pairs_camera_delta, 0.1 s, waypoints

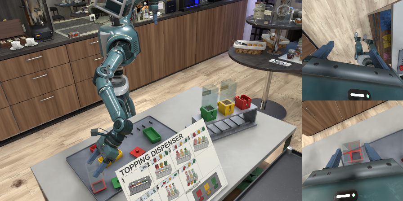R -231 270 970, -58 81 9, -47 -42 77, 71. L 30 -601 1826, 6 86 50, 9 50 -86, 110. Base. Camera 831, -6 -86 -50

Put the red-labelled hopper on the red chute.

R: position x=+0 y=+0 z=+0 rotation rx=+0.0 ry=-0.2 rz=-0.4 grip=-5 | L: position x=+0 y=+1 z=+0 | base forward=+0 left=+0 turn_left=+0.0
